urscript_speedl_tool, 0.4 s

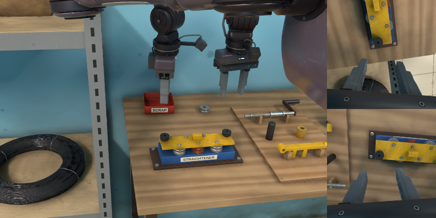R 205 439 877, 0 100 0, -94 0 -33, 46. L 18 439 846, 0 100 0, -8 0 -100, 46. Base. Camera 656, 2 50 87, 100 -3 0

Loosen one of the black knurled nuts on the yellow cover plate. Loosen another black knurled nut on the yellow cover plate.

speedl(in_tool([0.001, 0.000, 0.096, 0.00, 0.00, 0.00]), a=5) # right
rq_move(149) # right
speedl(in_tool([0.001, 0.000, 0.095, 0.00, 0.00, 0.00]), a=5) # left
rq_move(149) # left
set_base([0.000, 0.000, 0.000])
